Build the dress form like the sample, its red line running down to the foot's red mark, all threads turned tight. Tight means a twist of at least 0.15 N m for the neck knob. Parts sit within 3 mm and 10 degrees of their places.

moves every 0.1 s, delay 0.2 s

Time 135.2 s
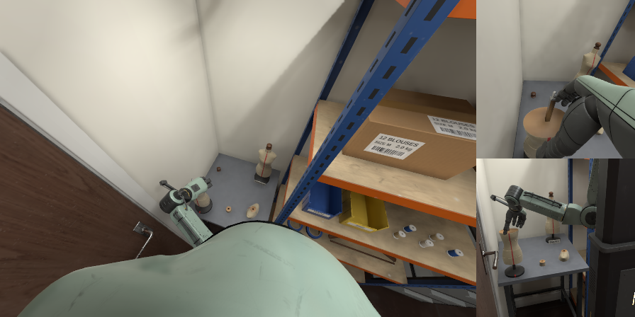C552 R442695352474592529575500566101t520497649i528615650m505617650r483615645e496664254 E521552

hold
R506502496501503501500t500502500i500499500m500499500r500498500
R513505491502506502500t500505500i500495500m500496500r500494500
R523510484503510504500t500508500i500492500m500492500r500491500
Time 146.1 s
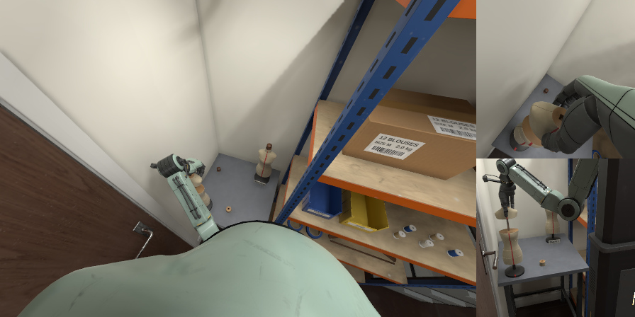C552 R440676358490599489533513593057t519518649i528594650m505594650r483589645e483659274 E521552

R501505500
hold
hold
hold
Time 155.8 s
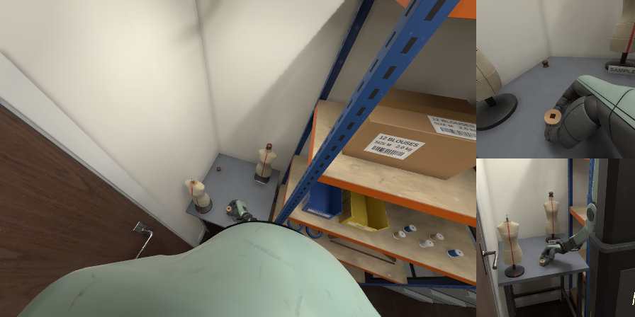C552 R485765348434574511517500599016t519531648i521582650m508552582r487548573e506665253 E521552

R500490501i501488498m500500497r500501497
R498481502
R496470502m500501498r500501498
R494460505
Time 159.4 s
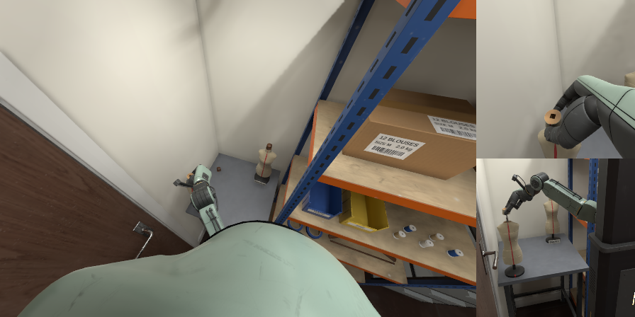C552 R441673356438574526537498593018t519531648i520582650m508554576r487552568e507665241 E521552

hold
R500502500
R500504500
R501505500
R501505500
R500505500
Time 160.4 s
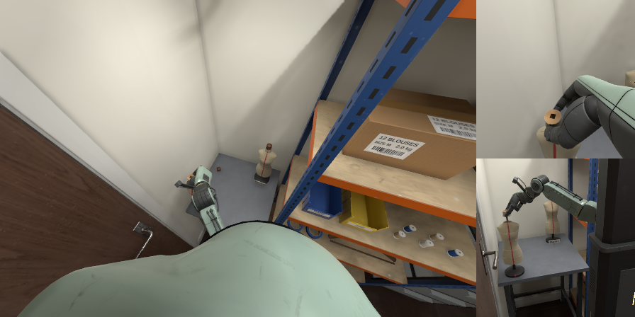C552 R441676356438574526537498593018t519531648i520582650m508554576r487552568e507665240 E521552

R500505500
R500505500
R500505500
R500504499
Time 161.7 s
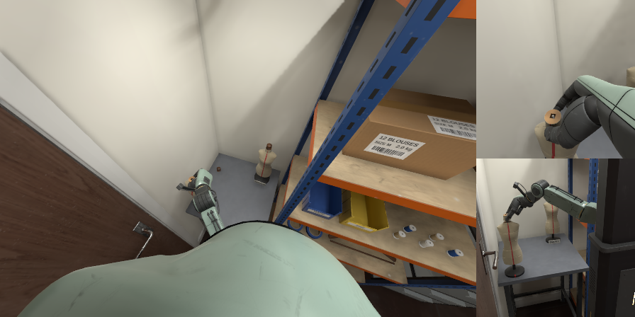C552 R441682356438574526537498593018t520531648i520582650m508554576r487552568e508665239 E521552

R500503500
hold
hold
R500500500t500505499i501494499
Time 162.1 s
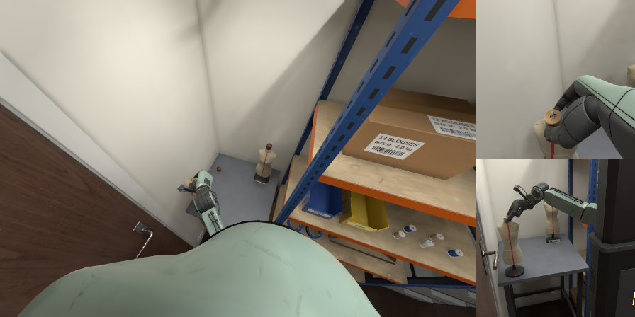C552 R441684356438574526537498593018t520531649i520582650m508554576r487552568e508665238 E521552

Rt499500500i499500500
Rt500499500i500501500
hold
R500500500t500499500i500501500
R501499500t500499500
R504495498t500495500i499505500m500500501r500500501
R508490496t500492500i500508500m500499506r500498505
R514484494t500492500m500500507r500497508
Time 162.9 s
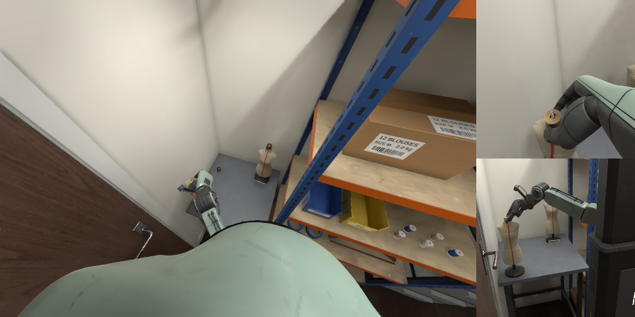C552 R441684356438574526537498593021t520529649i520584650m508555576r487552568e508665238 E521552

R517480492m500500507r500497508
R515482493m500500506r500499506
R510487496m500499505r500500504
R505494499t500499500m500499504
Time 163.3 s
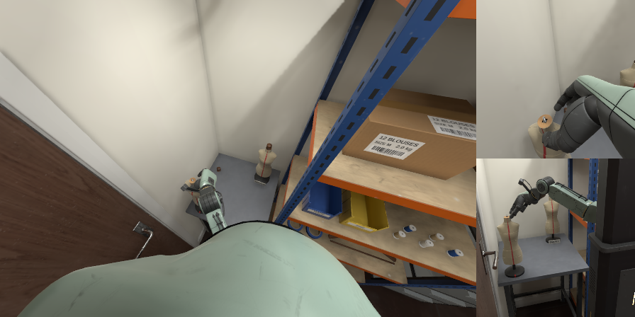C552 R447677353438574526537498593033t520521649i520592650m508554584r487548576e509665235 E521552

Rm500499503
R500500500
hold
hold
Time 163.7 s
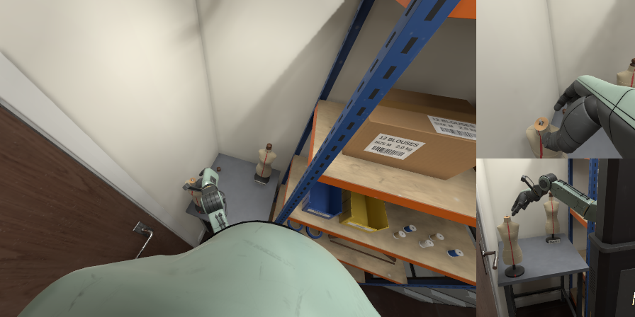C552 R449674353438574526537498593033t520520649i520592650m508552589r487549579e509664234 E521552

hold
R503499505501499501500t500502500i500498500
R507498512501498502500t500507499i500493499m500500499r500500499
R511498523501497502500t500501500i500498500m500500501r500500501
R513498533501495500500t499500500m500500501
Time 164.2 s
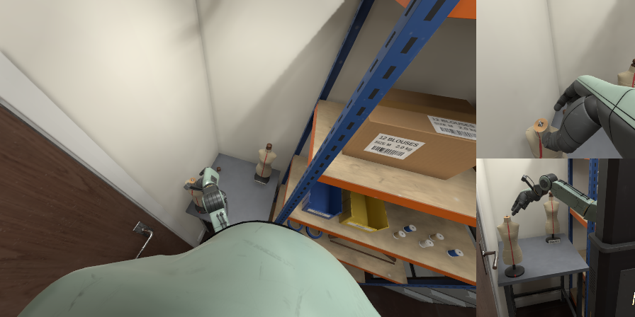C552 R450674354437573526536498593032t520521649i520591650m508552589r487549579e509664234 E521552

R512500542500493495500t500498500m500500501r500500501
R508503549499492490500
R505505552499492486500
R503507552498492484500
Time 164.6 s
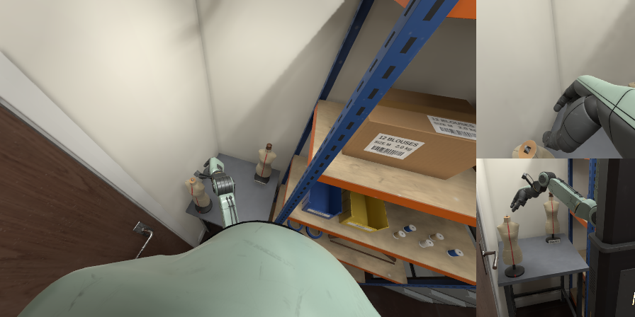C552 R455674370438576520527496596030t519522648i520590650m508552590r487549580e504665246 E521552

R503507551498492482500
R502507550498492482500
R502508551498492482500
R501508551498493482500
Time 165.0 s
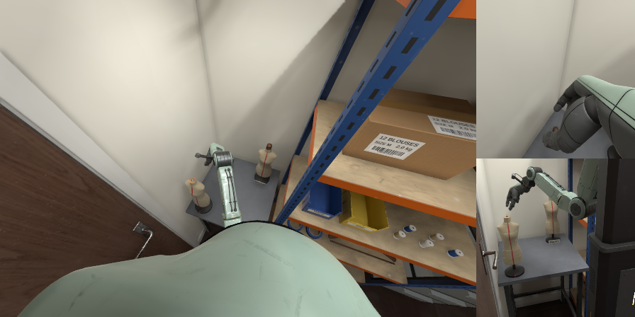C552 R458677392456589510512495599030t519522648i520590650m508552590r487549580e499661273 E521552

R501508548499493483500
R501508545499493484500
R501507540499494485500
R500506537500494486500
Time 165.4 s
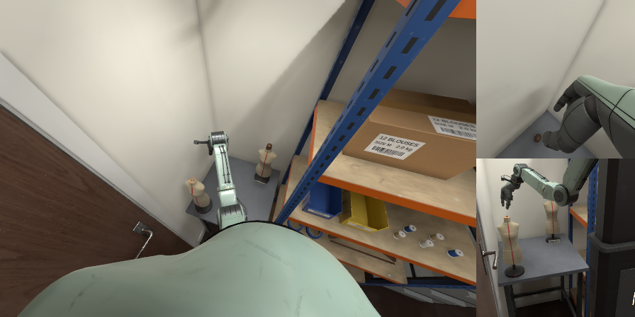C552 R459682413479598503499497600030t519522648i520590650m508552590r487549580e494650297 E521552

R500506531500495489500
R500504522500497492500
R500502511501499495500
R499501503
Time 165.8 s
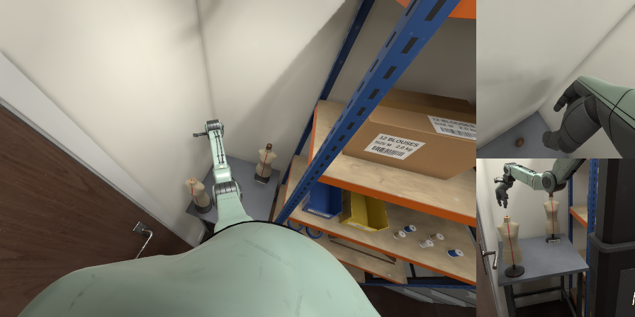C552 R461684429497600499490501599030t519522648i520590650m508552590r487549580e489637314 E521552

hold
hold
hold
R500502501
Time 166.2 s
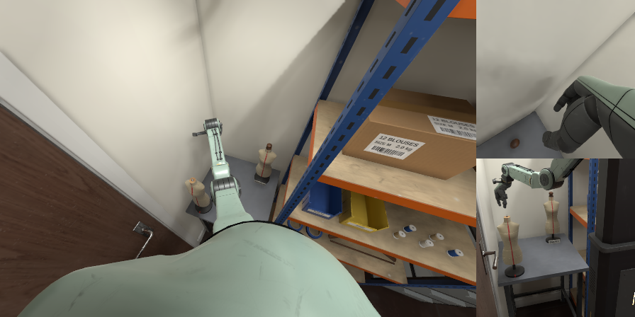C552 R461685431500600500490500599030t520522648i520590650m508552590r487549580e488634318 E521552

R500505501e500504501
R500509500e500510501
R500514499e500516500
R500519500e500519500
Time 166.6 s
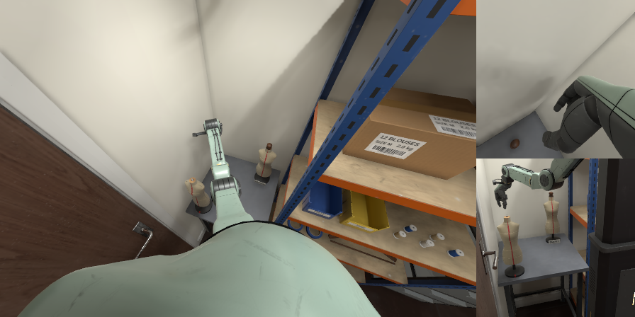C552 R461685431500600500490500599030t520522648i520590650m508552590r487549580e488633317 E521552

R500524500e500520500
R500524500e500520500
R500521500e500520500
R500519500e500520501
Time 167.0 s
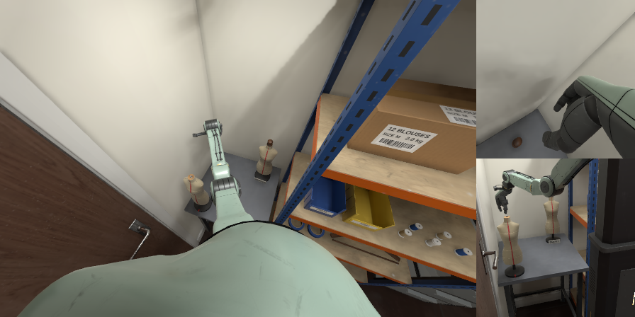C552 R461686431500600500490500599030t520522648i520590650m508552590r487549580e488633317 E521552

R501519500e500520501
R501520500e500520500
R500521499e500520500
R500520499e500519500
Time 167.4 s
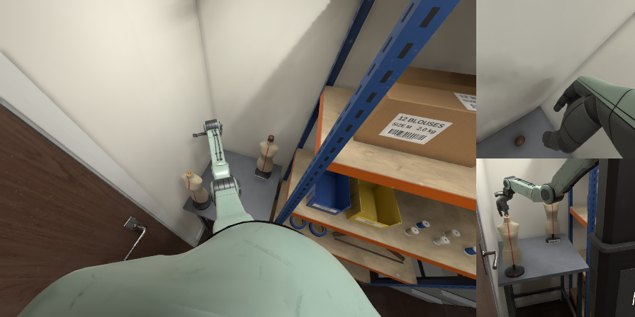C552 R461686431500600500490500599030t520522648i520590650m508552590r487549580e488633317 E521552

R500518500e500518501
R500518500e500518501
R500518500e500519501
R500518500e500519501
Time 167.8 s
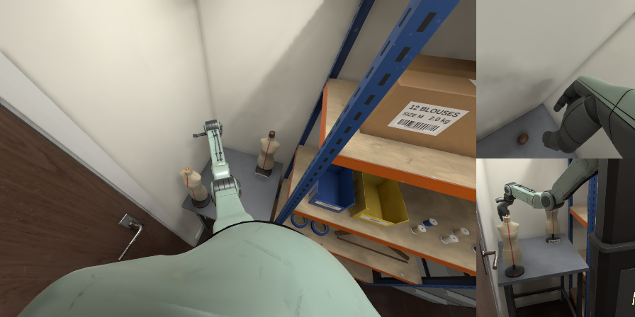C552 R461687431500600500490500599030t520522648i520590650m508552590r487549580e488633317 E521552

R500518500e500519501
R500518500e500519500
R500519500e500519500
R500519500e500519500
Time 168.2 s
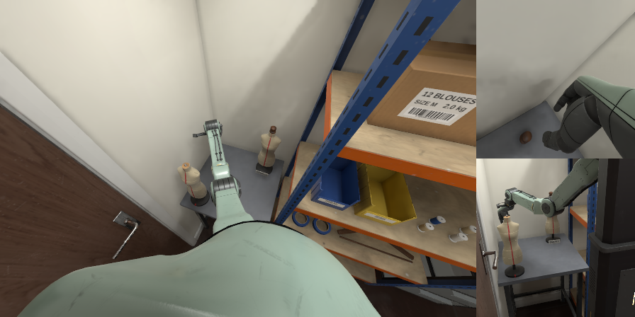C552 R461687431500600500490500599030t520522648i520590650m508552590r487549580e488633317 E521552

R500519500e500519500
R500518500e500519500
R500518499e500519500
R500517499e500519500
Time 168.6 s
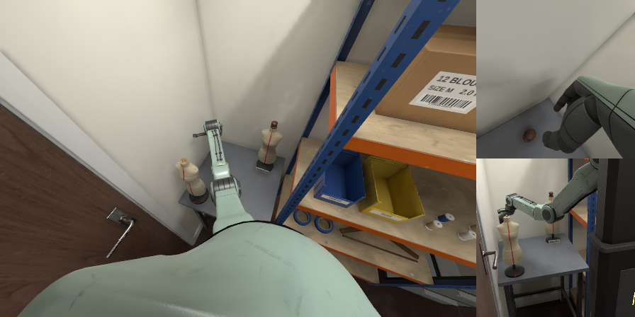C552 R461687431500600500490500599030t520522648i520590650m508552590r487549580e488633317 E521552

R500517500e500519501
R500515500e500519501
R500510500e500515501
R500504500e500507501
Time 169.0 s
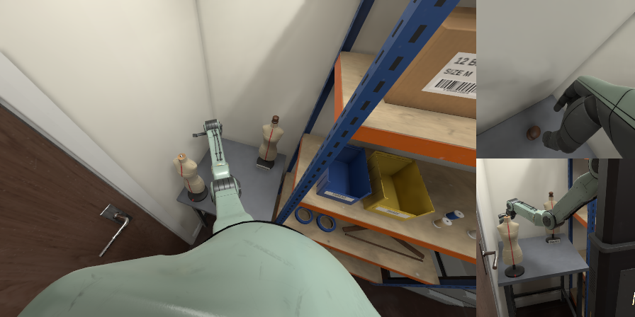C552 R461686431500600500490500599030t520522648i520590650m508552590r487549580e488633317 E521552

hold
hold
hold
R501508500
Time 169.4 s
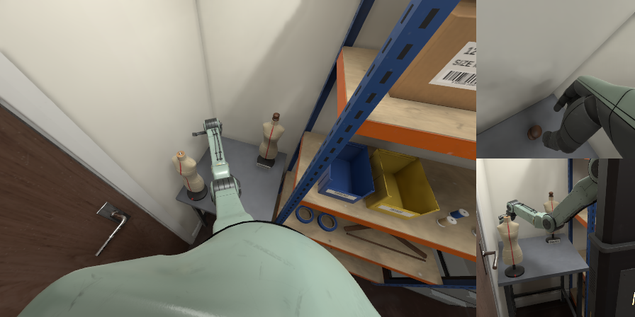C552 R461684431500600500490500599030t520522648i520590650m508552590r487549580e488634317 E521552

R501515500
R501525500500499500500
R501533500
R501535499
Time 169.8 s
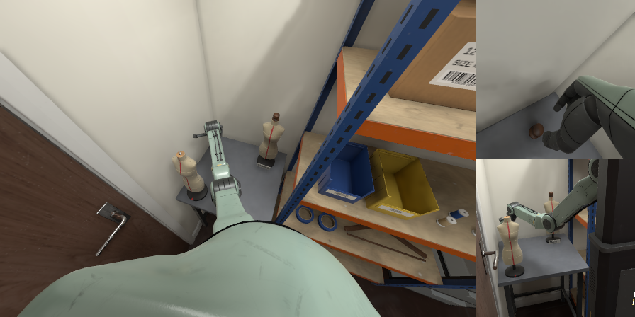C552 R461689431500600500489500599030t520522648i520590650m508552590r487549580e488634317 E521552

R501533500500500500500
R501525500
R500517500
R500510500
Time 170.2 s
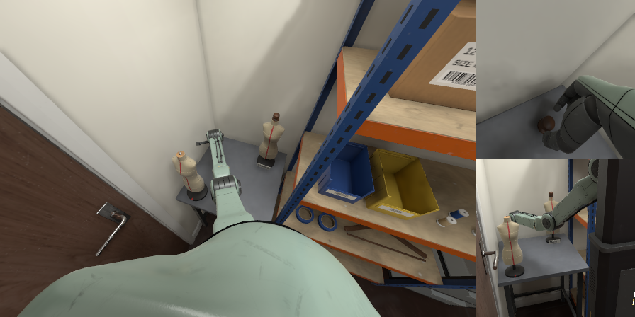C552 R461704431500600499489501599030t520522648i520590650m508552590r487549580e488633318 E521552

R500505500
hold
hold
hold
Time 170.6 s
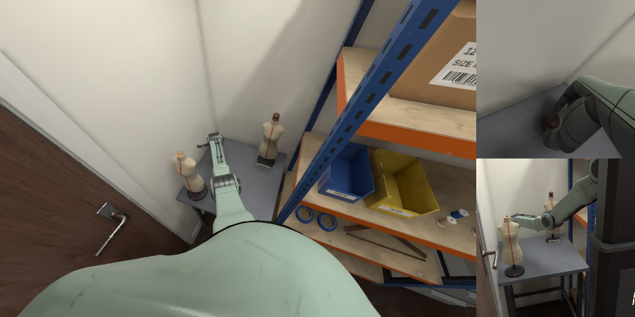C552 R461708431500600500489500599030t519522648i520590650m508552590r487549580e488631319 E521552

Rt500501501i499497500
Rt500505501i500494500
Rt500508500i500491500
Rt500511500
Rt500505500i501493500
Rt500504500i501494500
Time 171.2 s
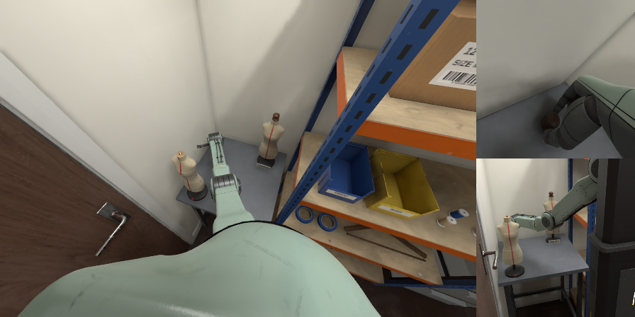C552 R461708431500600500489500599021t520528649i520583650m508552590r487549580e488631319 E521552

Rt500500499i500498500
Rt500505499i500496499m500500499r500500499
Rt501509498i501492498m500500496r500500496
Rt501511498i501490497
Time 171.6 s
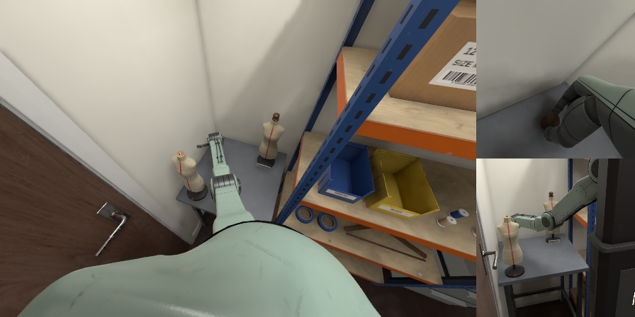C552 R461708431500600500489500599016t520531649i520579651m508552590r487549580e488631319 E521552

Rm500500496r500500496
Rt501511497i501489497m500500496r500500497
Rm500500496r500500497
Rm500500496r500500497
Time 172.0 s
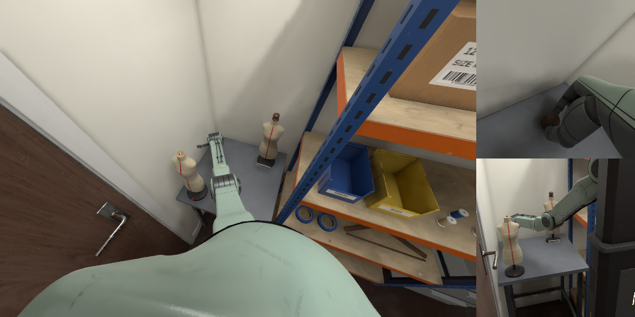C552 R461708431500600500489500599014t520532649i520578650m508552585r487549575e488631319 E521552

Rt501511498m500500496r500501497
hold
R500498500m500500496r500501497
R500493500e500493500
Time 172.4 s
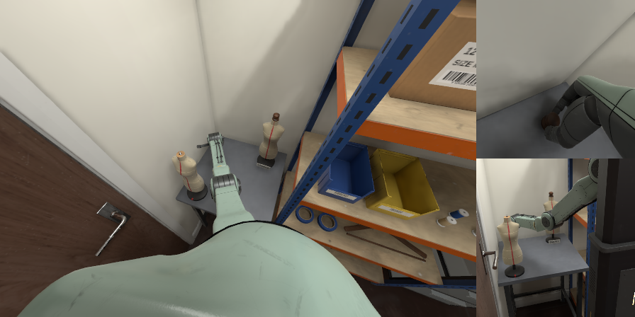C552 R461708431500600500489500599014t520532648i520578650m508553580r487549572e488631319 E521552

R500487499m500501497r500501497e500486500
R500482500e500481500
R500479499e500481500
R500474500e500480499
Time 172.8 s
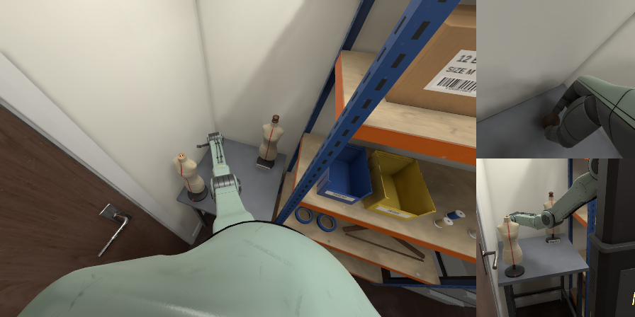C552 R461708430500600500489500599014t520533649i520578650m508553576r487550568e488633319 E521552

R500474500e500480499
R500478500e500479500
R500480500e500479500
R500480500e500479500
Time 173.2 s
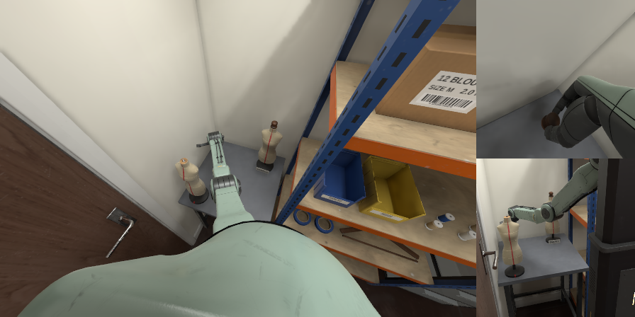C552 R461706431500600500489500599014t520533649i520578650m508554576r487551568e488633319 E521552

R500479500e500479500
R500478500e500479500
R500480500e500479500
R500480500e500480500
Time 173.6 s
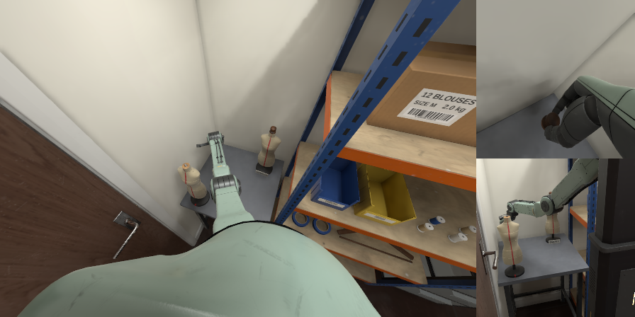C552 R461706431500600500489500599014t520533649i520578650m508554576r487551568e488633319 E521552

R501480500e500480500
R501480500e500480500
R500480499e500480500
R500479499e499479500
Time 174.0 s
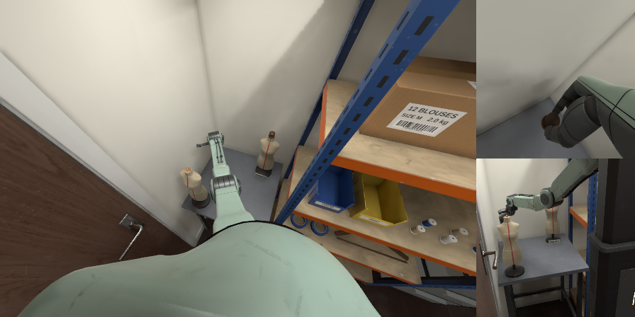C552 R461706431500600500489500599014t520533649i520578650m508554576r487551568e488633319 E521552

R500479500e499478500
R500479500e500479501
R500479500e500479501
R500479500e500479500
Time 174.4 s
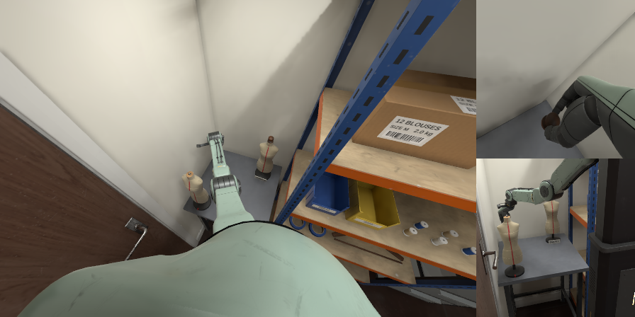C552 R461706431500600500489500599014t520533649i520578650m508554576r487551568e488633319 E521552

R500479500e500479500
R500481500e499479501
R500485500e499478502
R500491500e499483502
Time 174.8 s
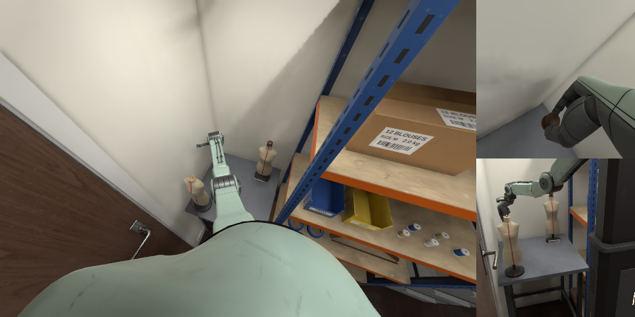C552 R461706431500600500489500599014t520533649i520578650m508554576r487551568e488633319 E521552

hold
R500499500
hold
hold
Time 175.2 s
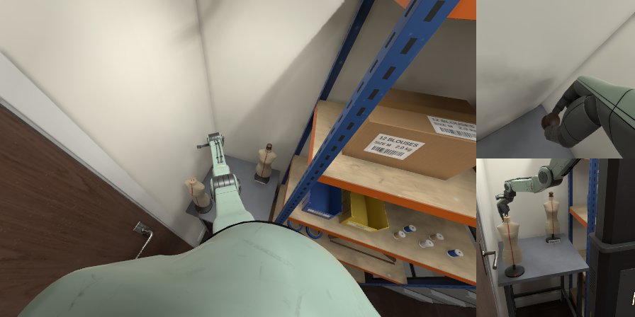C552 R461708431500600500489500599014t520533649i520578650m508554576r487551568e488631319 E521552

hold
R498495494500497500500
R496491487500494500500
R494488480500490500500
R491484475500487500500
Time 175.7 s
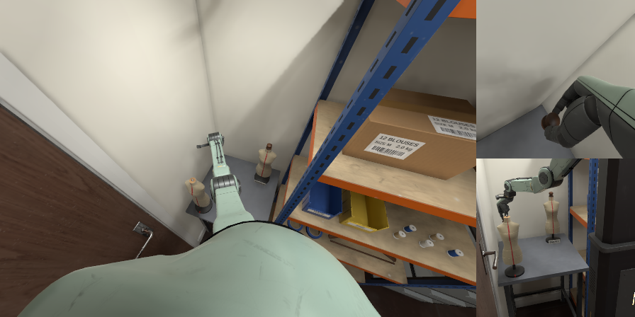C552 R461707430500600500487500599014t520533649i520578650m508554576r487551568e488633318 E521552

R489481471500485500500
R488478466499482500500
R486476463499480500500
R485473459499478500500
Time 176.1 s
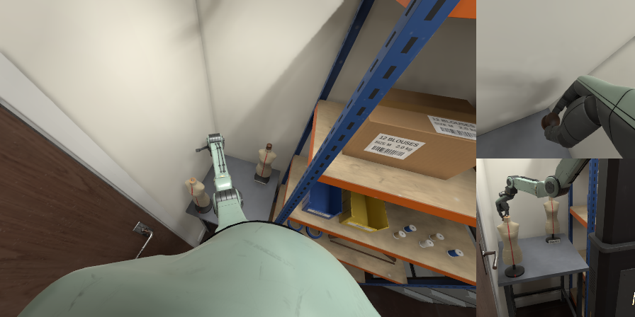C552 R457700419500600501469499595014t520533649i520578650m508554576r487551568e490643308 E521552

R484472456499477500500
R484471456498476500500
R484471456498476500500
R484471457498476501500
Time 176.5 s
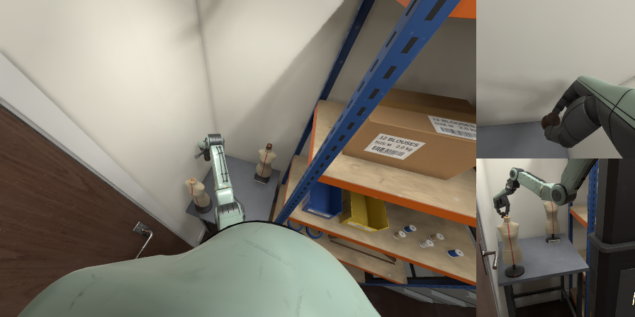C552 R451689402501600501441499581014t520533649i520578650m508554576r487551568e492650298 E521552

R484473457498477501500
R485474461498479500500
R487478465498481500500
R491484475498486500500
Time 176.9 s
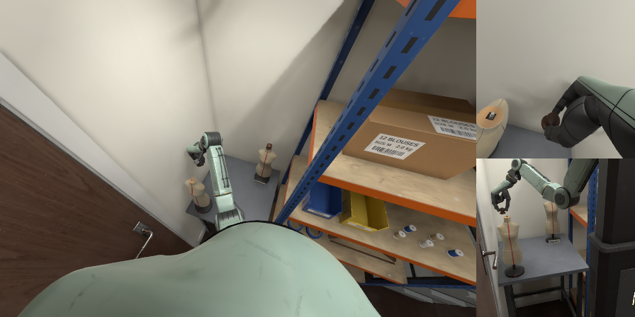C552 R444676382500600501416499555014t520533649i520578650m508554576r487551568e492653293 E521552

R494490485499491500500
R497495494499496500500
Rt502511498i501490498r500501500
hold
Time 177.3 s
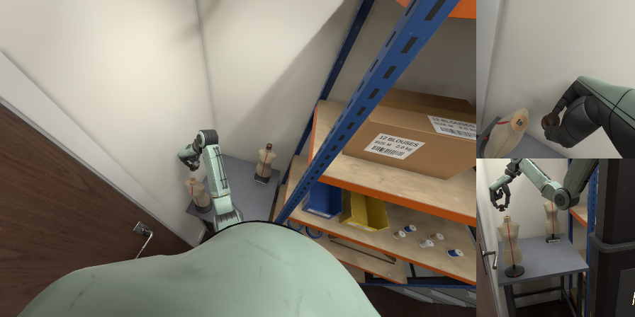C552 R440669371500600501407500536014t520533649i520578650m508554576r487551568e491653292 E521552

hold
R501501493
R501502486
R501503478
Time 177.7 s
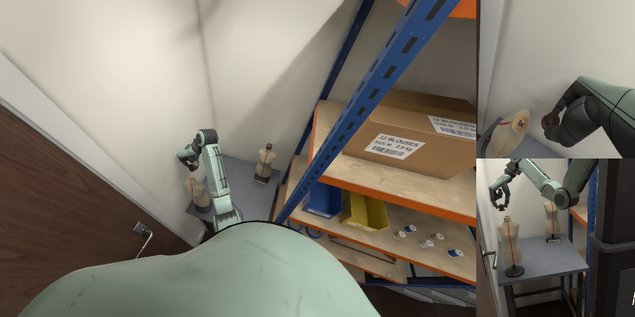C552 R439668371500600500406500535014t520533649i520579650m508554576r487552568e491653292 E521552

R502503472
R502503475
R501502483
R500502492
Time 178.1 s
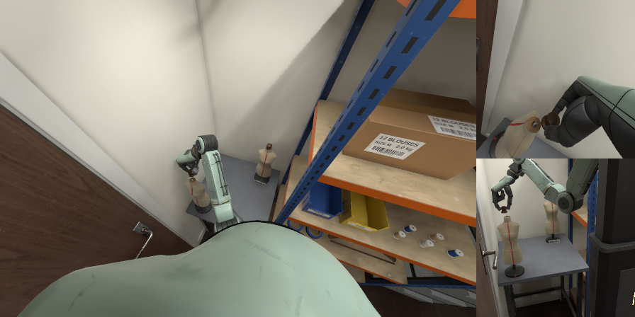C552 R440670362500600500406500535014t520533649i520579651m508554576r487552568e492656285 E521552

hold
R500500501
hold
hold
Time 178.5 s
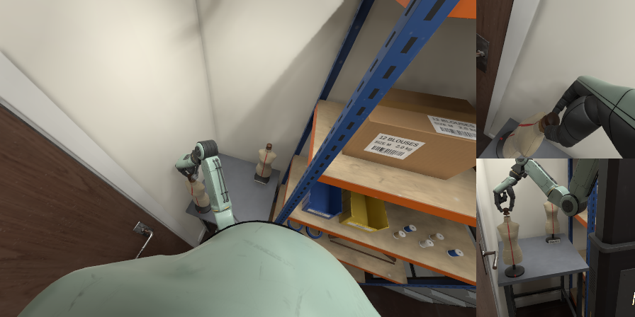C552 R440671357500600500406500535014t520533649i520579651m508554576r487552568e493658281 E521552

hold
hold
R501500500
hold
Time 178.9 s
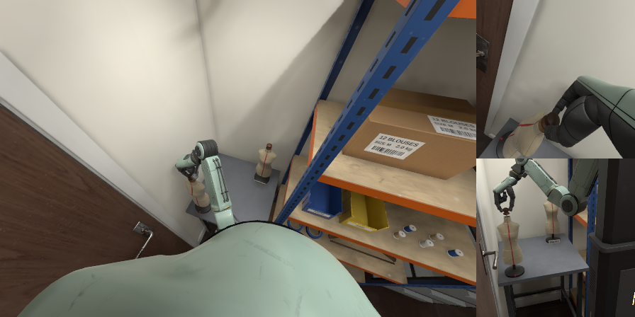C552 R440670357500600500406500535014t520533649i520579651m508554576r487552568e493658282 E521552

R500499499
R500499499
hold
R500501500
R500502500
R500503500
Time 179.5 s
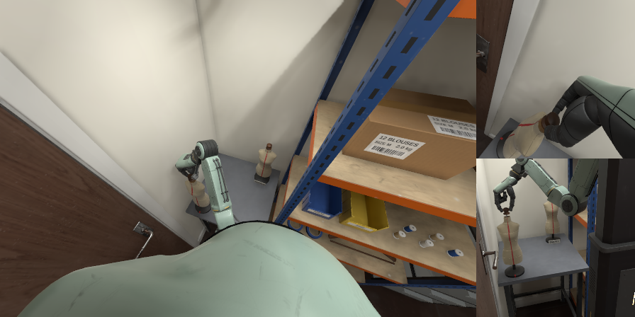C552 R440670357500600500406500535014t520533649i520579651m508554576r487552568e493658282 E521552

R500504500
R500504500
R500504500
R500503500
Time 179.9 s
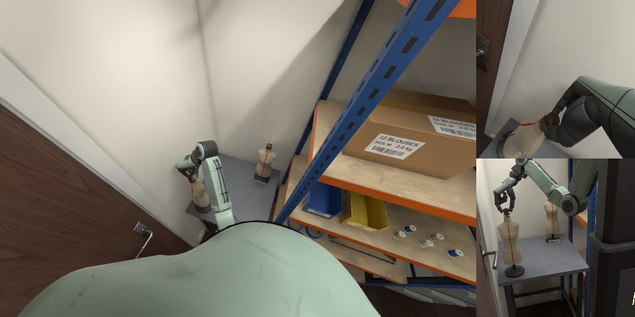C552 R440672357500600500406500535014t520533649i520579651m508554576r487552568e493658281 E521552

R501503500
R501503500
hold
R500500499
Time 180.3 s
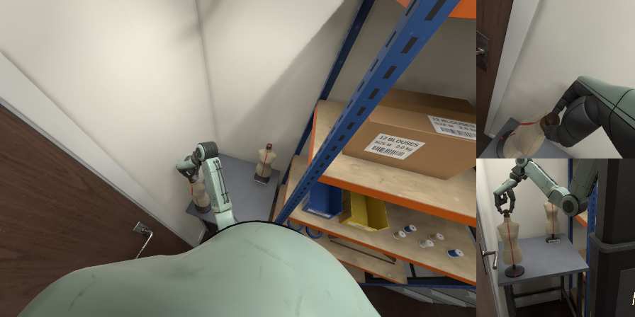C552 R440673357500600500406500535014t520533649i520579651m508554576r487552568e493658280 E521552

hold
Rt500510498i502488497
Rt501505499i501495499m500500501r500500501
Rt500496500i500504500m500500503r500499502
Rt498496500i502505500m500500504r500499503
Rt492497500i508502500r500499503
Rt485503500i515497500m500500503r500500503
Rt482508500i516492500
